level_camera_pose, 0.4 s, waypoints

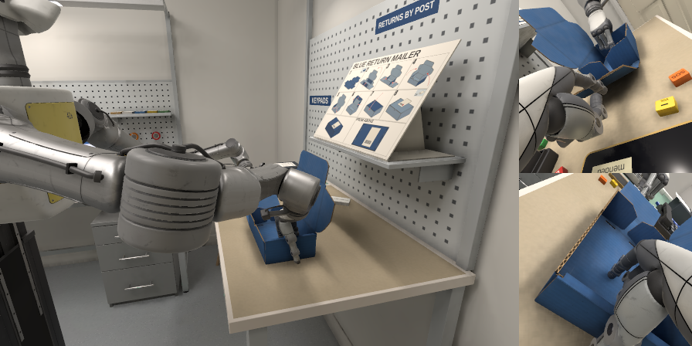R 70 408 654, 10 99 -1, -21 3 98, 67, tips 9 -6 133, 16 109 135, 7 47 80, -11 43 71. L -31 410 1018, 16 93 -32, -44 36 82, 0, tips 27 -84 103, 32 -121 131, 5 -43 69, -11 -41 63. Base. Camera 425, -1 28 96, 100 2 0
R517602414510599499479503598067t500500500i500500500m500500500r500500500 L492602505516593468456536582000t500500500i500500500m500500500r500500500 B500500500

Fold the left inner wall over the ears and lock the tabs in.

R518606413511599492479510597052t500502501i502490502 L497608494515596474465529589000t500499499i500494497
